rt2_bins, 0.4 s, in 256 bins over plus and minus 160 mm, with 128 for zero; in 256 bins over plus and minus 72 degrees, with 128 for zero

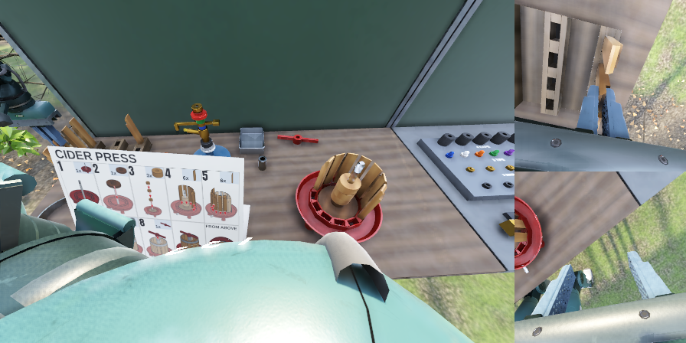R 338 -391 311, 27 0 -96, 0 -100 0, 66. L 283 773 146, -1 0 -100, -47 88 1, 7. Base. Head 22 50. Camera 100 28 536, 59 24 -77, 37 -93 0

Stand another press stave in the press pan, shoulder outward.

0 128 128 128 128 128 128 101 128 128 143 128 128 128 254 128 128 128 128 128
